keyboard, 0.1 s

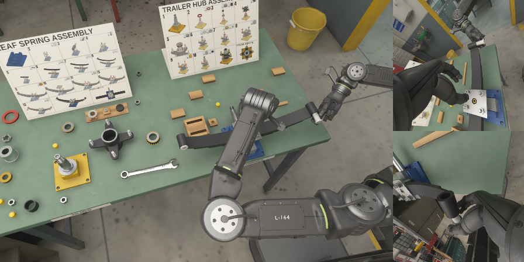R 464 848 531, -61 -4 -79, -2 100 -4, 36, tips 13 15 105, 20 63 105, 5 63 105, -8 34 55, -18 33 50. L 242 755 471, 0 100 0, -61 0 -79, 36, tips 12 -15 104, 20 -64 105, 6 -63 105, -8 -34 56, -18 -33 50. Base. Camera 988, 3 88 48, 100 -3 0

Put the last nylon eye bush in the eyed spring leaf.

R> d1 s4 e4
